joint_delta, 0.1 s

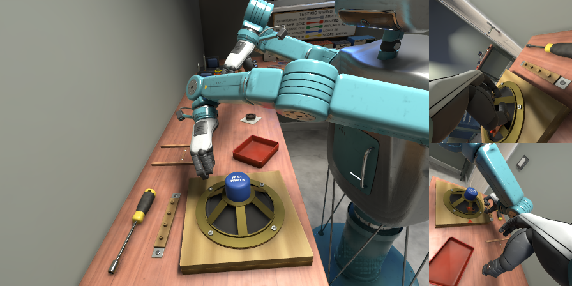R joints 124 50 -72 123 94 -83 43, 459 -136 1063, 0 0 -100, 83 56 0, 81, tips 15 -1 124, 21 94 126, 4 95 126. L joints 123 -14 -121 50 97 -115 122, 577 72 932, -16 22 -96, -27 -95 -17, 6, tips 17 -32 106, 18 -63 108, 7 -43 74. Torso joints 177. Base. Camera 575 529 1310, -3 -85 -53, -99 10 -10

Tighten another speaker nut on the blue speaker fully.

R499500500500500501499501t500500500i500500500m500501500 L471446409395578502513501t500500500i500500500m500500500
